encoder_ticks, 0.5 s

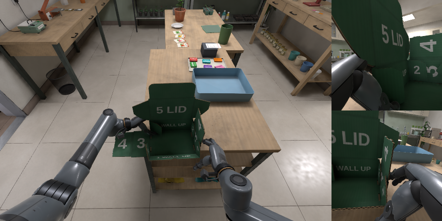R joints -13 58 -51 125 -41 -45 126, 411 -143 840, 37 43 -82, 90 -38 21, 96, tips 16 -13 122, 29 108 123, 6 107 125, -18 107 121. L joints 22 17 -12 65 107 -62 -58, 569 38 814, -11 -81 -58, -65 50 -57, 55, tips 18 -12 121, 27 -83 125, 6 -83 125, -16 -84 121. Torso joints 686. Base. Head 0 49. Camera 123 -1 1438, 66 0 -75, 0 -100 0
1905,2712,1470,3470,1579,1533,3479,96,16,-13,122,29,108,123,6,107,125,-18,107,121,2297,2243,1907,2790,3265,1340,1393,55,18,-12,121,27,-83,125,6,-83,125,-16,-84,121,686,0,0,2048,2048,2602

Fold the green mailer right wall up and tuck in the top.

1917,2691,1464,3468,1595,1508,3458,96,17,-12,122,29,105,124,6,107,125,-18,107,121,2310,2231,1917,2743,3272,1327,1347,67,1,0,118,27,-84,125,6,-83,125,-16,-84,121,685,0,0,2048,2049,2602
